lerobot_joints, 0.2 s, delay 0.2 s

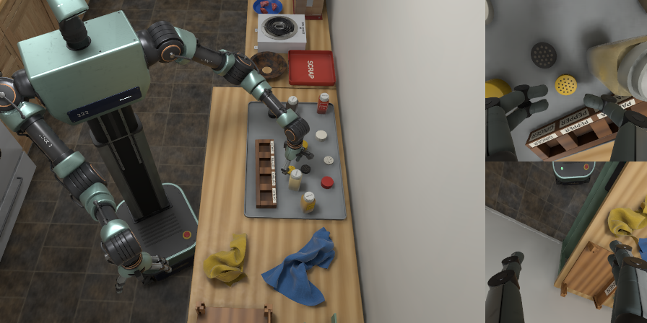R joints 46 -17 67 -13 -114 -83, 613 -100 1140, 0 0 -100, 0 100 0, 126, tips 0 -75 146, 12 74 147, -12 74 147. L joints -6 49 71 53 -72 104, 362 581 906, 0 0 -100, 48 -88 0, 48, tips 0 33 130, 12 -32 131, -12 -32 131. Torso joints 915. Base. Camera 1083 -6 2309, -49 25 -83, 47 89 -1
{"right_j1.pos": 46.4, "right_j2.pos": -16.8, "right_j3.pos": 66.8, "right_j4.pos": -12.6, "right_j5.pos": -113.9, "right_j6.pos": -82.9, "right_grip.pos": 100, "right_thumb_x.pos": 0.0, "right_thumb_y.pos": -74.9, "right_thumb_z.pos": 145.6, "right_index_x.pos": 11.5, "right_index_y.pos": 73.6, "right_index_z.pos": 146.7, "right_middle_x.pos": -11.5, "right_middle_y.pos": 73.6, "right_middle_z.pos": 146.7, "left_j1.pos": -5.6, "left_j2.pos": 49.4, "left_j3.pos": 71.2, "left_j4.pos": 52.6, "left_j5.pos": -72.3, "left_j6.pos": 103.6, "left_grip.pos": 38, "left_thumb_x.pos": 0.0, "left_thumb_y.pos": 32.6, "left_thumb_z.pos": 129.9, "left_index_x.pos": 11.5, "left_index_y.pos": -32.0, "left_index_z.pos": 130.5, "left_middle_x.pos": -11.5, "left_middle_y.pos": -32.0, "left_middle_z.pos": 130.5, "t1.pos": 915.4, "forward.pos": 0.0, "left.pos": 0.0, "turn_left.pos": 0.0}

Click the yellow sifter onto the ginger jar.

{"right_j1.pos": 46.4, "right_j2.pos": -16.8, "right_j3.pos": 66.8, "right_j4.pos": -12.6, "right_j5.pos": -113.9, "right_j6.pos": -82.9, "right_grip.pos": 100, "right_thumb_x.pos": 0.0, "right_thumb_y.pos": -74.9, "right_thumb_z.pos": 145.6, "right_index_x.pos": 11.5, "right_index_y.pos": 73.6, "right_index_z.pos": 146.8, "right_middle_x.pos": -11.5, "right_middle_y.pos": 73.6, "right_middle_z.pos": 146.8, "left_j1.pos": -2.3, "left_j2.pos": 45.7, "left_j3.pos": 65.4, "left_j4.pos": 49.4, "left_j5.pos": -70.7, "left_j6.pos": 100.1, "left_grip.pos": 38, "left_thumb_x.pos": 0.0, "left_thumb_y.pos": 32.8, "left_thumb_z.pos": 129.9, "left_index_x.pos": 11.5, "left_index_y.pos": -32.5, "left_index_z.pos": 130.6, "left_middle_x.pos": -11.5, "left_middle_y.pos": -32.5, "left_middle_z.pos": 130.6, "t1.pos": 915.4, "forward.pos": 0.0, "left.pos": 0.0, "turn_left.pos": 0.0}
